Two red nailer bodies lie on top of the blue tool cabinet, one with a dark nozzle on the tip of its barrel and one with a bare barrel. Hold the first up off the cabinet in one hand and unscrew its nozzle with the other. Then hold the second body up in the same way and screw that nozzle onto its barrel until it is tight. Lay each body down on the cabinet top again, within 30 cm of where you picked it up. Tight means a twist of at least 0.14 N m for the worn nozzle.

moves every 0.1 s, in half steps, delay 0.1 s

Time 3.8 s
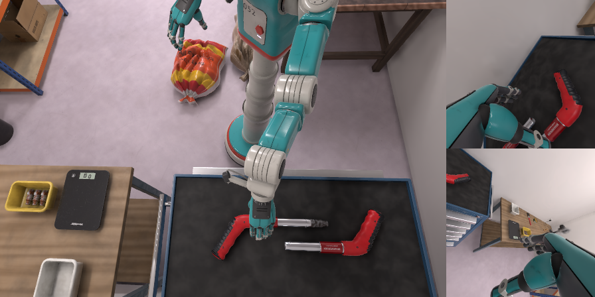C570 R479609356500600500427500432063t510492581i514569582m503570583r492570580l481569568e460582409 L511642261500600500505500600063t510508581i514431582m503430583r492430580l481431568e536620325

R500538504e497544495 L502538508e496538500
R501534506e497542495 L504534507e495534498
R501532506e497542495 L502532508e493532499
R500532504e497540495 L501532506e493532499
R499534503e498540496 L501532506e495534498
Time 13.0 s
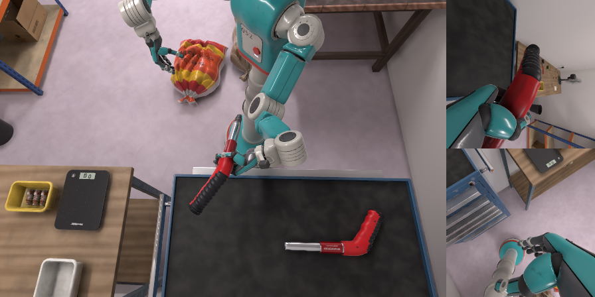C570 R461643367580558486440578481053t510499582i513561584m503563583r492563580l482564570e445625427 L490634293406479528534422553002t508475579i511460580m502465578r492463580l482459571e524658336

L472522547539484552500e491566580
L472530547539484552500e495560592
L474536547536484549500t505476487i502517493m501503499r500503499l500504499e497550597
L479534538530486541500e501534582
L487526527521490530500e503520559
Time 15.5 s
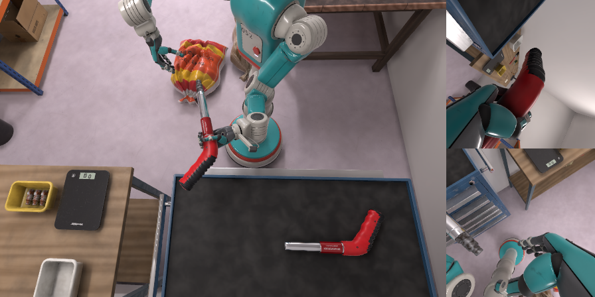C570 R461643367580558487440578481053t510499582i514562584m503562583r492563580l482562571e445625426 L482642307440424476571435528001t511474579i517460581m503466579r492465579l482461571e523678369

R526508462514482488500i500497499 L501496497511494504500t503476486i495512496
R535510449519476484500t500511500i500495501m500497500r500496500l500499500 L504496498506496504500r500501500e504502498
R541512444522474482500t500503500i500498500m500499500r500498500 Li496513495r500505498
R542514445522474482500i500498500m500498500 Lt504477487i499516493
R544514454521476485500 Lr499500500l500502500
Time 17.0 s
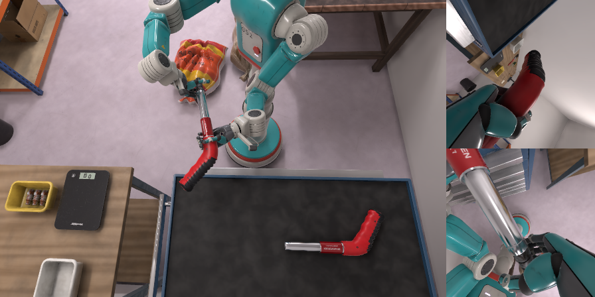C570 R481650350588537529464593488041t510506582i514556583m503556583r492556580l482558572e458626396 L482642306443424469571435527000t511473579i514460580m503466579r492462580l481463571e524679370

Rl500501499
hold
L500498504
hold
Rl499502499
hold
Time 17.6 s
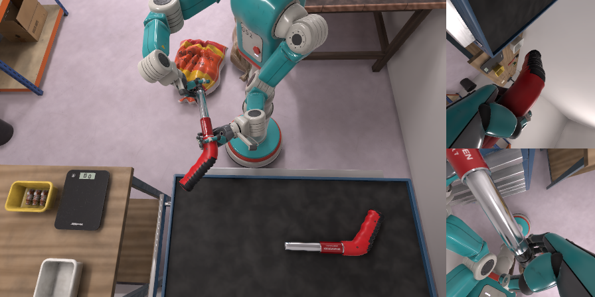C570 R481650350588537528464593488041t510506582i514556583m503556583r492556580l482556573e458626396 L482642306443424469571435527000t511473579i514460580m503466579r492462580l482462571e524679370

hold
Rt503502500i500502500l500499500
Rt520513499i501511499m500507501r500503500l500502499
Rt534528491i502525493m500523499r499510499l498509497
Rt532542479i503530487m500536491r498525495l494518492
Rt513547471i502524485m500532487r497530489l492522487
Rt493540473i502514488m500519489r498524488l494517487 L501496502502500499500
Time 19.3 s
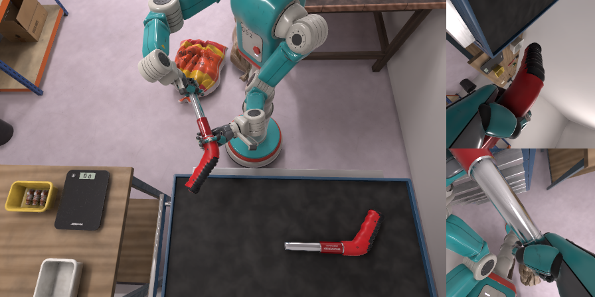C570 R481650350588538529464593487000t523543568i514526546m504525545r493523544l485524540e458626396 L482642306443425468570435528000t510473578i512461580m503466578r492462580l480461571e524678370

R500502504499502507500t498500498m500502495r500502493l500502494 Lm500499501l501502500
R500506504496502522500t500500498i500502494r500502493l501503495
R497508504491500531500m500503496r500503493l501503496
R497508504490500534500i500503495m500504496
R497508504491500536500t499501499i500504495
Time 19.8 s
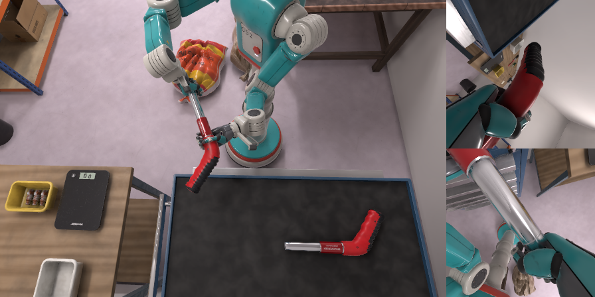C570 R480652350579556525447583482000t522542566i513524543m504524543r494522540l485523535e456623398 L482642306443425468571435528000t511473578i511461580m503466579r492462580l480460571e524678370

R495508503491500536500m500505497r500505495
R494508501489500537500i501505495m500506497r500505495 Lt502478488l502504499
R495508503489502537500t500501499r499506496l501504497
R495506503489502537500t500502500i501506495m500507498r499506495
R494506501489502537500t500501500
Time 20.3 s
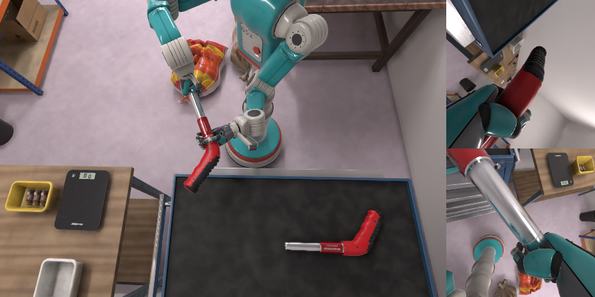C570 R478654350557580518424560474000t522542566i513524543m504523542r494522539l486524536e456619400 L482642306443424468571435527000t510472578i511462580m503466579r492462580l481461571e524678370

R493504499489502537500m500508498r500506496l500504497
R493504499489502537500t500501501i501507496m500508497
R491504500489502537500
R491504500490504538500t500502501m500508497e514480493
R491502500490504538500m500509497r499506496l500504497
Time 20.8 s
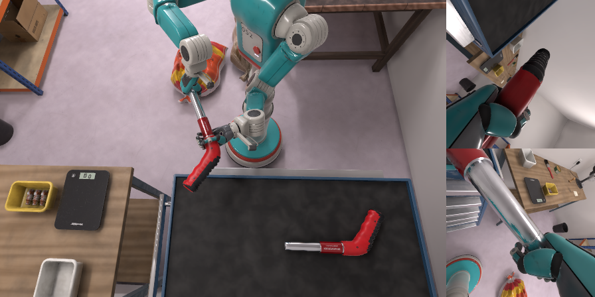C570 R475656349531595509411533469000t523541568i513525543m504524543r494522539l486524536e457615400 L482642306443424468571435527000t510471578i511463579m503466579r492462580l481461571e524678370

R491502500489504537500t500503499i500507496r499506497
R491502500491504536500m500508497
R489500501491506536500t500503498r500506496
R489500501489506537500
R490500498488506535500
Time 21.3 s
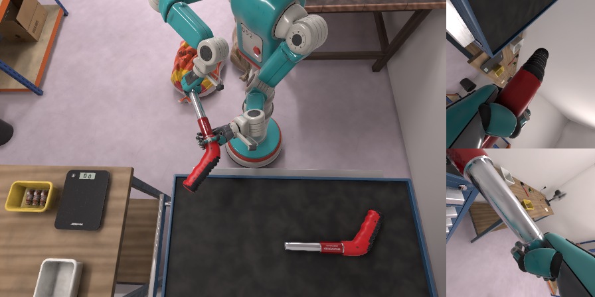C570 R472657348499600499406498467000t523543568i513526544m504526544r494524541l486525537e461611398 L482642306443424468571435527000t510471578i511463579m503466579r492462580l481462571e524679370

R490500498488506535500i501505495r500505495
R488498499488506535500t499502498m500507495
R489496501488506535500r500505494
R489496501488506535500
R489496501488506535500l500503495
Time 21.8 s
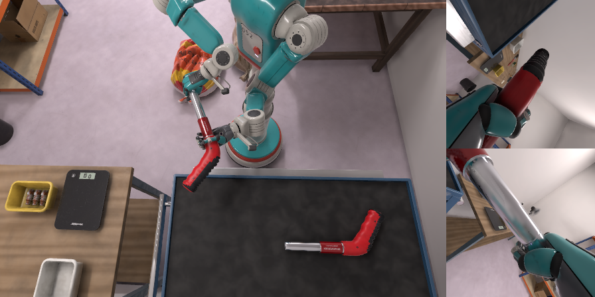C570 R469656347467594488412465469000t523544567i513526544m503526544r494524541l486525537e465609394 L482642306443424469571435527000t510472578i511463579m503466579r492462580l481462571e524679370

R488494499487506536500r499505494e514518479
R491494500489506528500i501505494m500506495e507522483
R495498503494508514500
R497498504497508504500
R497498504l500503495 Lt501480488i502512495
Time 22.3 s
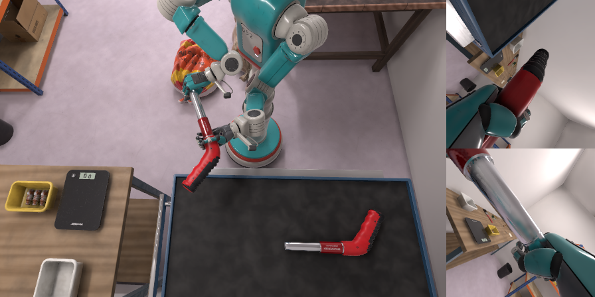C570 R467655346447583481422444472000t523543567i513526544m503525543r493523540l485525537e468611391 L482642306443424469571435527000t510472578i511463579m503466579r492462580l481462571e524679370

hold
Rt500499501i500499502m500501499r500500499l500500499
Rt499491508i500498516m500500507r500499502l500499500
Rt498473515i501512534m500508525r500500515l502497507
Rt491462513i502537536m499529536r498521535l500505525
Rt492461505i502542522m500543529r498542535l497528532
Rt490474499i500532503m499537513r499542522l494545521
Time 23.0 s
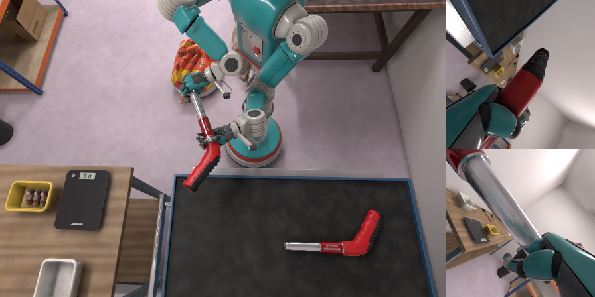C570 R467655346447583482422444474006t520518582i514537579m503532569r493524559l486521548e468611391 L482642306443424469571435527000t509471578i511464579m503465579r492462580l481462571e524679370

Rt493485497i499515498r500527504l497538504
Rt496494499m500507500r500513499l499520495
Rt499498500l500507497
Rt500502501i500499501m500499500r500502499l500502499
R503496505498500496500m500499500
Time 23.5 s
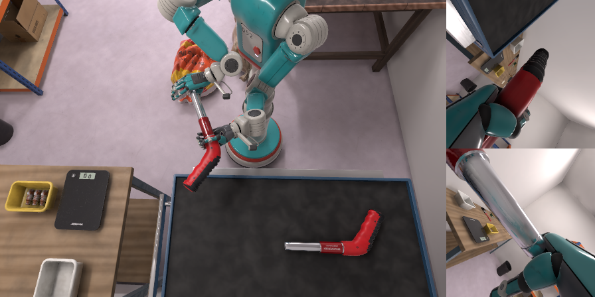C570 R466655346447583482421444475063t510491581i514570582m503570583r492569581l482568568e468611391 L482642306442425468571435527000t509471578i511464579m503465579r492462580l481462571e524679370

R504494507497498490500t500504501i500496501m500496500r500497500l500497501
R506488508496496482500t500506501i500496501m500498500l500498501
R509484509492494475500t500504500i500495500m500496500r500495500l500498501
R510484511491494473500t500504501i500498500m500499500l500498502
R509484513492494470500t500509501i500496500m500497500r500497500l500497502
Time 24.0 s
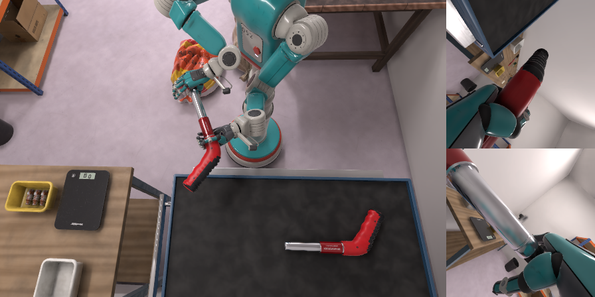C570 R468653347458588478416453474057t510498582i514564583m503566583r492566580l482566569e466610394 L482642306442425468571435527000t510471578i511464579m503465579r492462580l481462571e524679370

R510480515489494461500t500501500i500499500m500499500 Ll500502500
R511478517487496451500t500505500i500497500m500498500r500499500
R506480517483500439500t500497499i500500499m500498500
R500486518482506433500t500502500i500498500
R494490519482512428500t500497499i500501500
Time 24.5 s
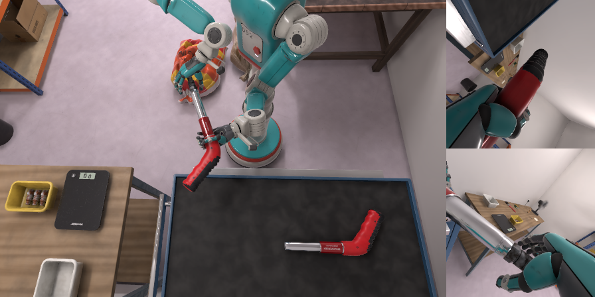C570 R471649350495594467404486475049t510503583i514561583m503563583r492562580l482563571e456610405 L482642306442425468571435527000t510471578i511464579m503465579r492462580l480462571e524679370

R492494520484514428500
R491496518485516425500
R490498516487518424500
R490500516487520426500 Ll502501500
R492500515490522427500
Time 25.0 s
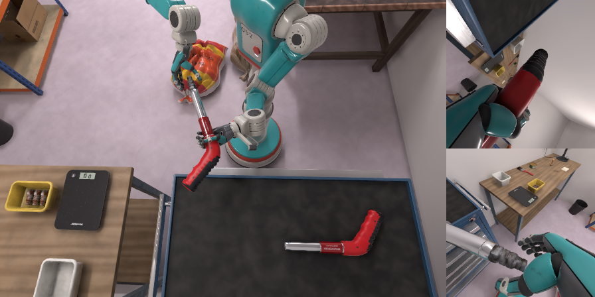C570 R470647354552568449416553486052t510500582i514561583m503562583r492562580l481563571e446622423 L482642306442425468571434527000t510471578i511464579m503465579r492462580l480462571e524679370

R492502515492526426500
R494502514495528427500
R498502514500530428500
R499502512507532429500
R501504511513534431500
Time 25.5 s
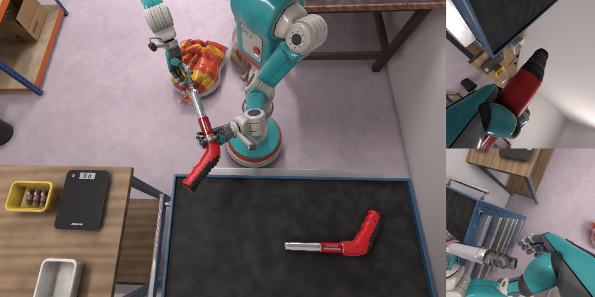C570 R468646356568527432460591496052t510500582i514561583m503562583r492562580l481563571e444630432 L482642306442425468571434527000t510471578i511464579m503465579r492462580l480461571e524679370

R503504510518536433500
R504502507521536436500
R504500507524536437500e501506511
R504500507526536436500e501504515
R505500506525536438500
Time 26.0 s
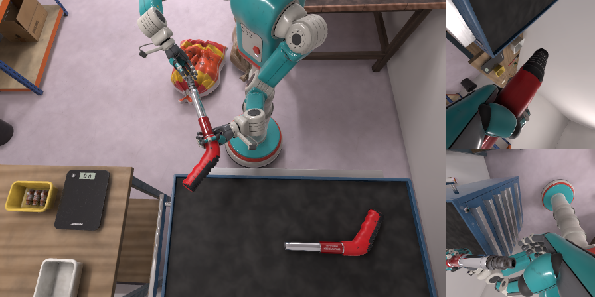C570 R468646358551502414522596516052t510500582i514561583m503562583r492562580l481563571e445634437 L482642306442425468571434527000t510471578i511464579m503465579r492462580l480461571e524679370

R504500504520528450500
R504500504513520464500
R504498503506510481500
hold
hold
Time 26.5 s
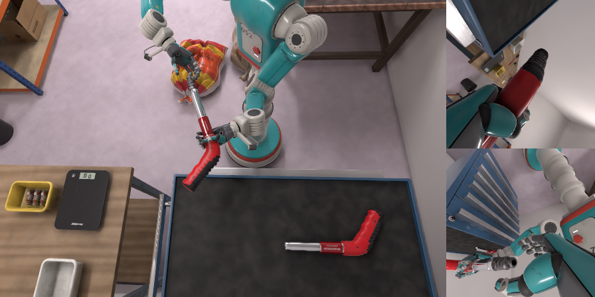C570 R467647359530500405561576520052t510500582i514561583m503562583r492562580l481563571e445635440 L482642306442425468571434527000t510471578i511464579m503465579r492462580l480461571e524679370

hold
hold
R504500500
R506500499
hold
R504498500
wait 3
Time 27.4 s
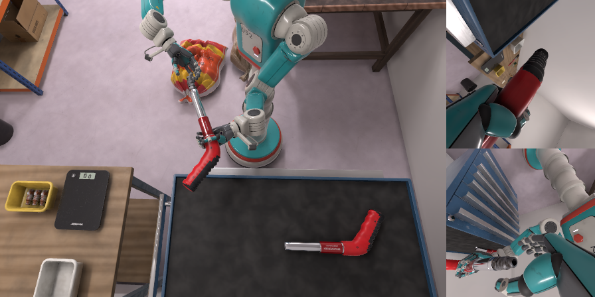C570 R468647358530500405561576520052t510500582i514561583m503562583r492562580l481563571e445635440 L482642306442425468571434527000t510471578i511464579m503465579r492462580l480461571e524679370

Rt500499500i500502500r500499500
Rt500497500i501504500m500502500r500489498l501495502
Rt500494500i501504500m501505500r501471487l503478500
Rt500494500i501504500m501507500r501467471l505464487
Rt500495499m501506500r501479468l504470471
Ri501503499r501493480l501487470
Rt500499500l500499482
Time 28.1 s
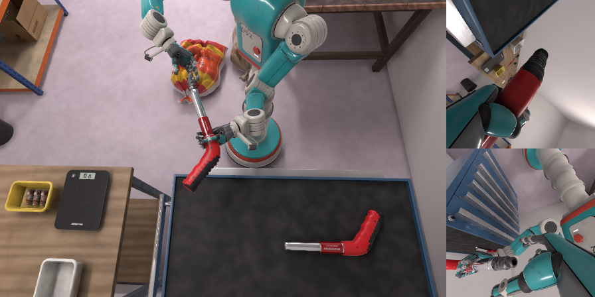C570 R468647358530500405561576520063t510493581i515568583m504569583r493527549l486525551e445635440 L482642306442425468571434527000t510471578i511464579m503465579r492462580l480461571e524679370

Rr500500498l500501495
R503498501504500494500t500507501i500498500m500494500r500500497l500500498
R503500501515500459500t500514501i500491500m500488500 L500494500498500501500
R504500500525500420500t500513501m500489500 L496490497496500500500e508500485
R504498500530500400500t500510500i500493499m500489500 L496490496e512502479
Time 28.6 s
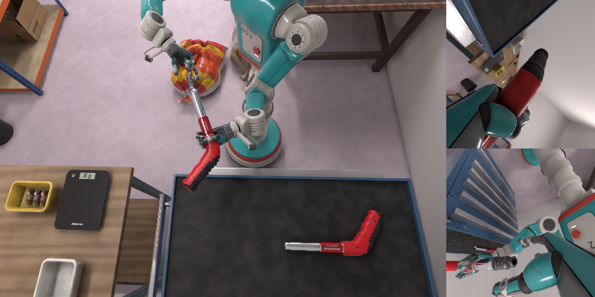C570 R468647358530501405575561525049t510502582i515560584m504561583r494527544l486525540e445638439 L481642306442424469571435528000t510471578i511464579m503465579r492462580l480461571e525679369

R503498501533500396500t500503500i500494499m500495500 L498490496497500499500e509502482
R503498501533500396500t500503500i500497500m500496500 L499492498497502499500e503500487
R503498501533502396500i500501500m500499500
R504498503533502396500t500508499i500499500m500496499r500500499l500501499 L503498501500500500500
R504500503533500396500t500499500i500500499m500499500r499500500l500501500
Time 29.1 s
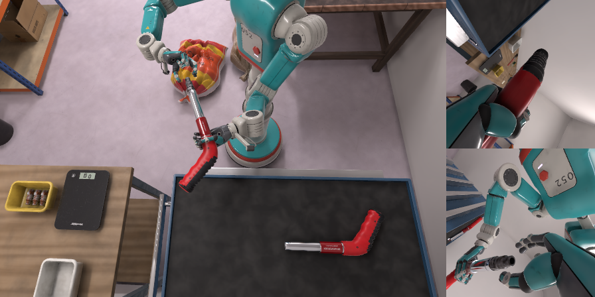C570 R468646358530500405593476529036t510508583i516555583m504554583r494526544l486525539e447647437 L480640305441424472570435529000t510471578i511464579m503465579r492462580l480461571e526679366

R503500501533500396500t500504499i500495499m500497499r500500499
R503498501531500397500t500497500i500499500m500501500r500500501
R503498501531500397500
R503498501533500396500e522534518
R503498501533500396500
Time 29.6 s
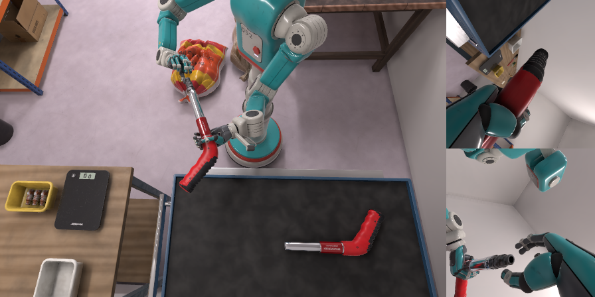C570 R468646358530500405531406510033t510510582i516553583m504552582r493526544l486526539e452658440 L480640305441424471570435529000t510471578i511464579m503465579r492462580l480461571e526679366

R503500501532500399500
R504500503527500415500
R503498501521500431500
R503498501519502439500
R504496503519500439500e525524501
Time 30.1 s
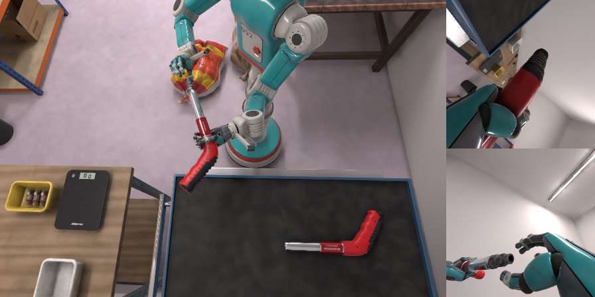C570 R468647358530500405452414484034t510509582i516553583m504553582r493526544l486526539e461668446 L480640305441424471570435529000t510471578i511464579m503465579r492462580l480461571e526679366

R504496503520498437500e482484500
R502500499521500434500
R500502500525502425500
R500500500530500411500
R502502499528498421500e470470479
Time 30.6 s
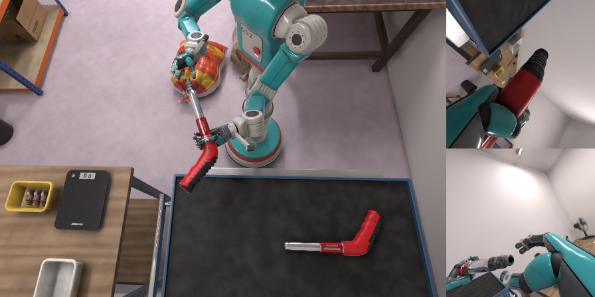C570 R468646358530499405412460473034t510509582i516553583m504553582r493526544l486526539e460667445 L480640305441424471570435529000t510471578i511464579m503465579r492462580l480461571e526680366

R502504499516498456500
hold
R503500501
hold
hold
hold
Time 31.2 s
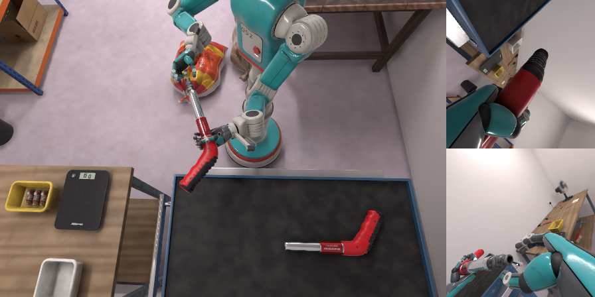C570 R468647358531500405405498469034t510509582i516553583m504553582r493526544l486526539e456664443 L480640305441424471570435529000t510471578i511464579m503465579r492462580l480461571e526680366

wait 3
L503496501
hold
hold
L503498501
hold
R503498501498500510500
R503498501494500519500i500499500
R504500498495500516500
R505498493t500501500
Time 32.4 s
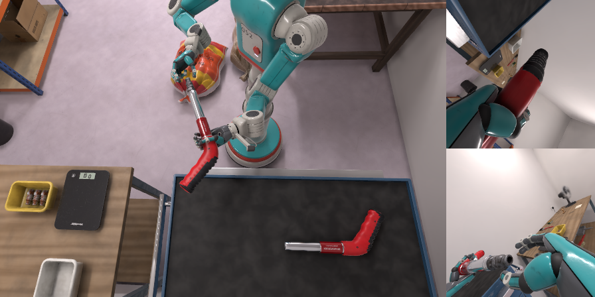C570 R468647358531500405405489470034t510509582i516553583m504553582r493526544l486526539e457664443 L480640305441424471570435529000t510471578i511464579m503465579r492462580l480461571e526680366

R508498485i500499500m500499500
R512498479m500500501
R513498476t500506499i500497500m500497500r500500499
R513498476t500501500i500499500m500498500
R511498481m500499500
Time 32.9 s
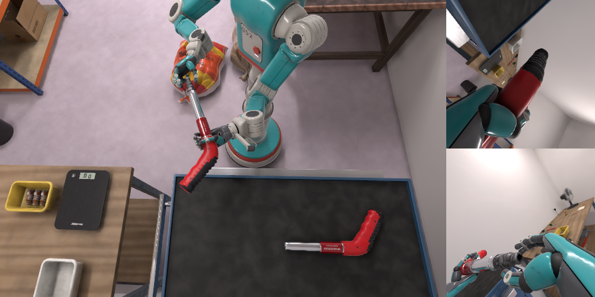C570 R470646353531500405406488470029t510512582i515551583m504551583r493526544l486526539e457666438 L480640305441424471570435529000t510471578i511464579m503465579r492462580l480461571e526680366

R509498487
R505498493
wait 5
R501498502
hold
hold
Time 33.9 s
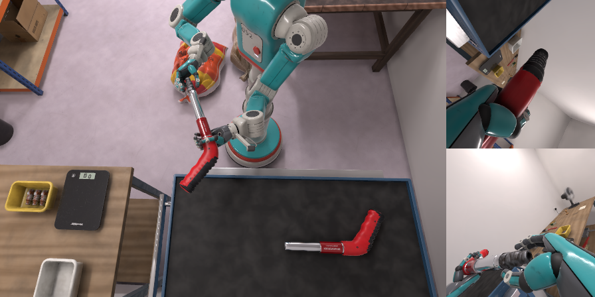C570 R471646350531500405406488470030t510511582i516551583m504551583r493526543l486526539e458667433 L480640305441424471570435529000t510471578i511464579m503465579r492462580l480461571e526680366

R502500504
hold
Rt500505500i500495500m500495500
hold
Rt500505500i500495500m500494500
Rt500505500i500495500m500494500
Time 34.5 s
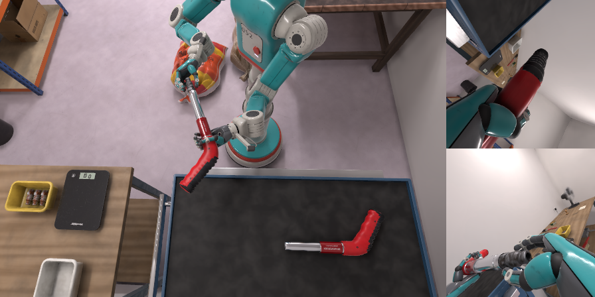C570 R470647350531500405406488469023t510514582i516547583m504547583r493526543l486526539e458667434 L480640305441424471570435529000t510471578i511464579m503465579r492462580l480461571e526680366

Rt500505500i500495500m500494500
Rt500505500i500495500m500494500
Rt500501499i500499499m500498499
Rt500507498i499497499m500497498
Rt501514496i499495498m500495497r500500498l501500499
Rt501516495i499493498m500494497l501500498
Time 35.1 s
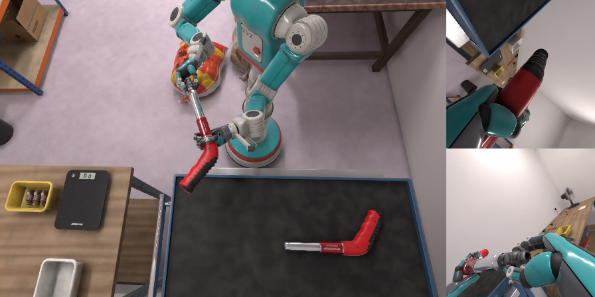C570 R470647350531500405406488470014t510519582i516543583m504541583r493526542l486526539e458667434 L480640305441424471570435529000t510471578i511464579m503465579r492462580l480461571e526680366

Rr500500498
Ri499491497m500493497r500500498l500500498
hold
Rr500500498l500500498
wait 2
R504498503
R506498504497500508500r500501499l500500499
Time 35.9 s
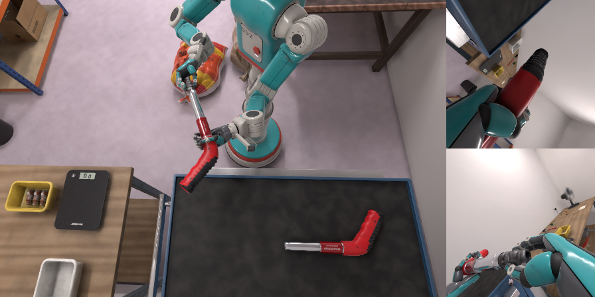C570 R471646350531500405405488470013t510519582i516543583m504541582r494526539l486526535e458667434 L480640305441424471570435529000t510471578i511464579m503465579r492462580l480461571e526680366

R504498503484502544500
R501498502471502581500 Le507502492
R504498503470500593500
R504500503472500588500 Le511502490
R503502501475500584500e500498500
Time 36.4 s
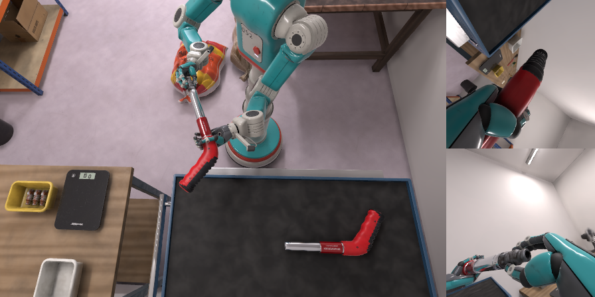C570 R471646350530499405432430479013t510519582i516543583m504540582r494527538l486526535e462671437 L480640305441424471570435529000t510471578i511464579m503465579r492462580l480462571e528680365

R503502501476500586500
R504498503472500588500t501514495m499495498r500501499l500501499 Le509502491
R504498503469498594500
R505496502467498604500 L503496501e510502488
R506498504467500608500 Le512502487
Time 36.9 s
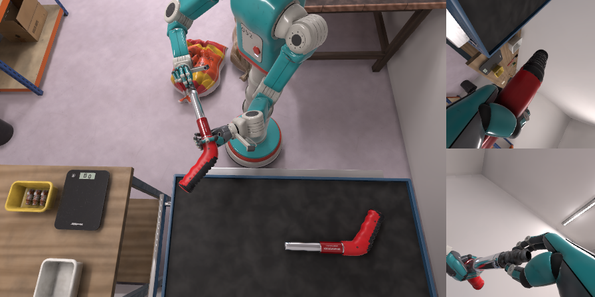C570 R471647350530500405497400499012t511519582i516543583m503540582r494528537l485527534e455663435 L480640305441424471570435529000t510471578i511464579m503465579r492462580l480462571e530681364

R504498504466500606500
R504498503466498606500 Le509500491
R503498501467498608500
R503500501465500609500 Le510500488
R502500504464500607500
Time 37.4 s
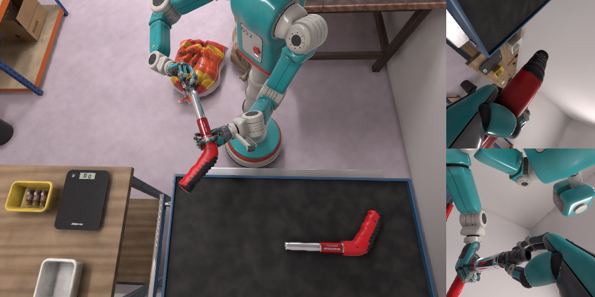C570 R471647350530500405585455527012t511520582i516543583m503540582r494528537l485527534e447647429 L480640305441424472570435529000t509471578i511464579m503465579r492462580l480461571e534682362

R504498503466500606500 Le510500488
R504498503466500606500
R503498501466500606500 L503498501e510500488
R503498501466500606500e494442505 Le509500487
R501500502466500606500
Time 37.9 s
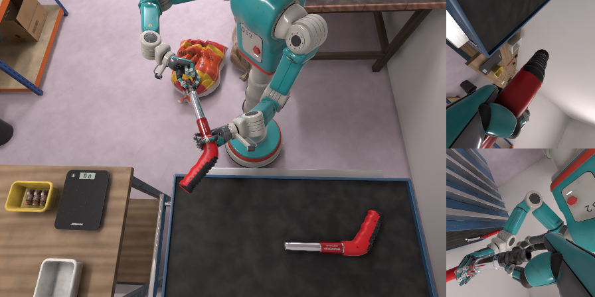C570 R471647350530500405586544527012t511520582i516543583m503540582r494528537l485527534e445637430 L480640305441424472570435529000t509471578i511464579m503465579r492462580l480461571e536682361

R502500504468500606500 Le506498490
R502498504470500600500
R503498501469500594500 Le508498489
R503500501472500588500
R504500503474498582500e505476493
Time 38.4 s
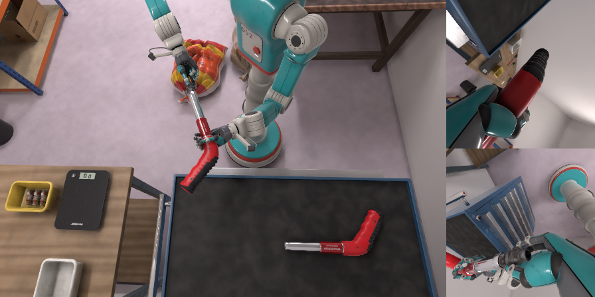C570 R471647350530500405515599505012t510519582i516543583m503540582r494528537l485527534e445621433 L480640305442424471570435529000t509472578i511464579m503465579r492462580l480461571e539682359

R504498503476498577500t500512496m500497499 Le505498488
R501496502480502555500t500506499i499496499m500498500e494526492
Rt500499500i500501500m500501500
R501498502496500506500t500497500i500503500m500503500
Rt500496500i500504500m500505500
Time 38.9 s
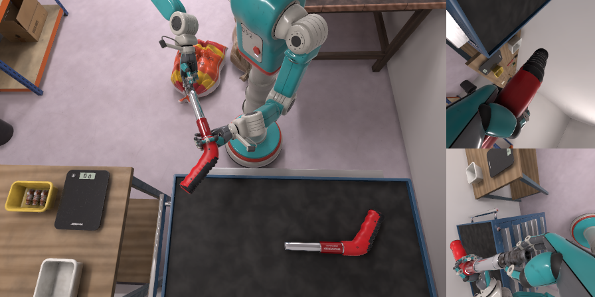C570 R471646350530500405469595491015t510518582i516544583m503541583r494528537l485527534e446620431 L480640305442424471570435529000t509471578i511464579m503465579r492462580l480461571e540682358

Rt500493500i500507500m500510500r500499502l500500501
Ri500505500m501511500r500499504l500499504
Rm501506500r500500503l500499503
R501500502501500497500t500499500m501501500r500500502
R501502502509500473500r500499503l501499502
